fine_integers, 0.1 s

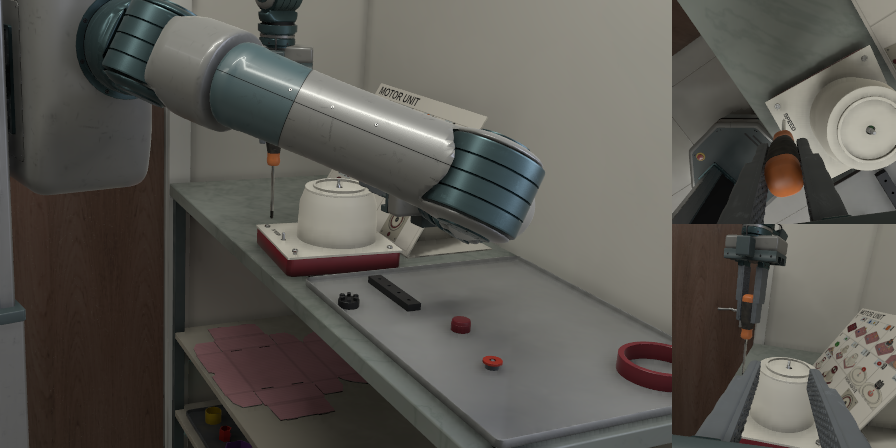R 520 -137 198, 19 98 -5, 98 -19 0, 50. L 485 136 217, 0 -1 -100, 81 -59 0, 29. Base. Camera -429 -1273 554, 58 76 -28, 81 -59 5
51973,-13657,19830,-13941,-11447,-13231,5037,48533,13604,21666,27941,14214,-48,2853,0,0,0

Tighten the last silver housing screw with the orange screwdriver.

51990,-13732,19801,-13935,-11437,-13234,5037,46877,7284,22012,26445,16853,-42,1856,-6,-7,3
